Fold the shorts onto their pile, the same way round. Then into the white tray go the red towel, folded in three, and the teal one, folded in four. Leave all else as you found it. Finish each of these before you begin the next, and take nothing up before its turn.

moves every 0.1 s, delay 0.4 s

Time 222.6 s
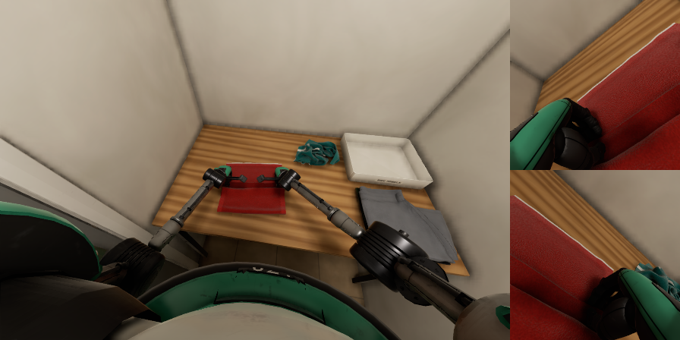C552 R526671365500600503504497600006t516541621i521561624m504563624r487563621l472565609e560588265 L466670367500600504496504400014t515466623i521437625m504436625r487436621l472434609e433599261 E509552

Rr500499500 Lt499507501i500499500m500499500l500501500
Rt499493502i500503501m500502501r500502500l500502500 Lt500497500i500503500m500501500r500506500l500506500
R496499496t498491502i500504501m500503501r500506500l500505500 Lt501487497i500508498m500504499
Rt498489502m500504501r500507500l500506500 L498505497t502478493i500512496m500506498
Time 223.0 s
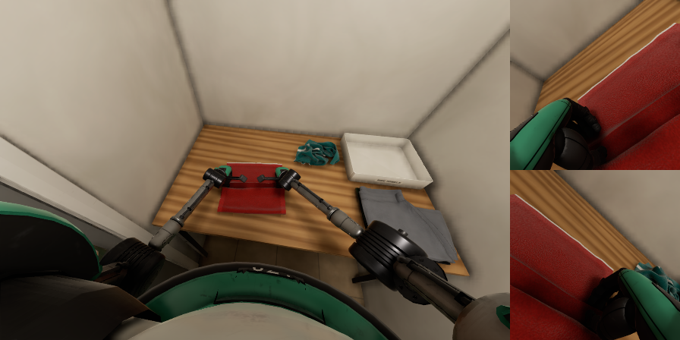C552 R527671365500600503505497600008t517539622i521562624m504562624r487560621l472562609e559587266 L467670368501600504496504400024t515471624i521432625m504432625r487432621l472430609e433599262 E509552

Rt498489502i500504501l500505500 Lt502479493i500511497m500506498
R496498497t498489502i500504501m500504502 L499504498t501491497i500505499m500503500r500501500
Rt498488502i500505501 L499504498t500498500i500503500m500501501r500501500l500501500
Rt497488502i500505501m499504502 Lt499501501i500501501r500502500l500502500
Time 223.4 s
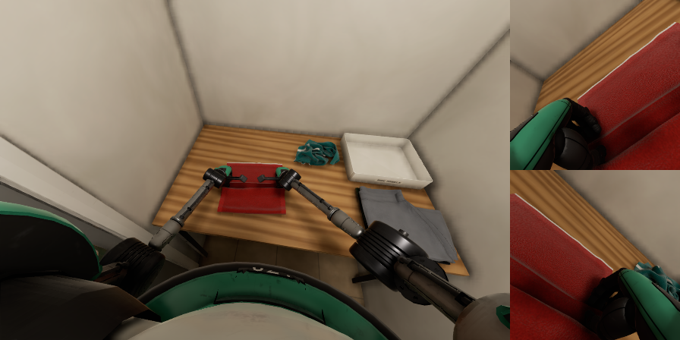C552 R527671365500600503505497600011t517537622i521563625m504563624r487563621l472565609e560588266 L467671367500600504496504400015t515465622i521437624m504434624r487437621l472435609e433599262 E509552

Rt498490502 L499505497t499503502i500500501r500502500l500503500
Rt498491502i500503501 Lt499504502i500499501m500500501r500503500
Rt500499501i500499500m500499500r500498500l500498500 Lt499504502r500502500
R496499496t501507499i500496499m500498499r500494500l500494500 Lt499506502i500498501r500499500l500499500
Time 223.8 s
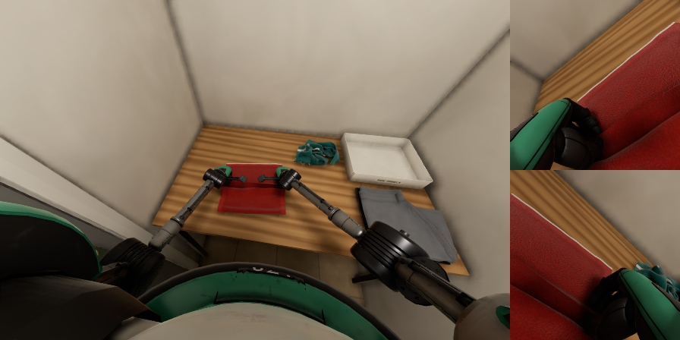C552 R527671365500600503505497600020t516530623i521565625m504565625r487566621l472569609e560588265 L466671367500600504496504400005t516458621i521440624m504437624r487438621l472436609e433599261 E509552

Rt502518495i500490497m501495498 Lt499508502i500496501m500499501r500496500l500496500
Rt503525492i499488496m501493498 Lt499510502r500495500l501495500
Rt503525490i499487496m500492498r500498500l500498500 Lt499507502i500497501m500501501r500498500l501498500
Rr500498500l500498500 L498505497t499507502
R499499497t502514494i500490497m500495499r500497500l500497500 Lt500507502m500500501l500501500
